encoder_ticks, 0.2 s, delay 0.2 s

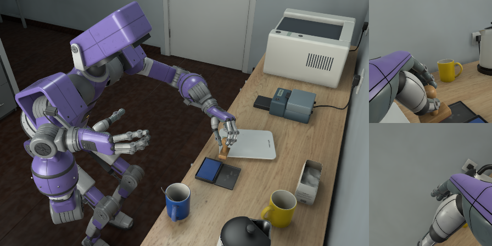R joints 64 29 40 143 -105 86 -84, 439 -241 382, 44 90 8, 90 -44 -3, 96, tips 15 -12 123, 21 106 124, 4 106 125, -13 107 122. L joints 72 47 -38 121 32 -46 58, 590 86 115, 36 -54 -76, -89 7 -46, 20, tips 16 -30 124, 23 -62 125, 6 -68 125, -10 -42 57. Torso joints 254. Camera 864 -806 928, -34 71 -62, 90 43 0
2778,2378,2501,3670,848,3026,1093,96,15,-12,123,21,106,124,4,106,125,-13,107,122,2863,2588,1615,3424,2417,1530,2710,20,16,-30,124,23,-62,125,6,-68,125,-10,-42,57,254

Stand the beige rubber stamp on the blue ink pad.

2776,2377,2501,3671,848,3025,1091,96,15,-12,123,21,106,124,4,106,125,-13,107,122,2849,2530,1574,3473,2368,1494,2720,5,16,-41,121,23,-59,124,6,-60,122,-10,-43,56,255
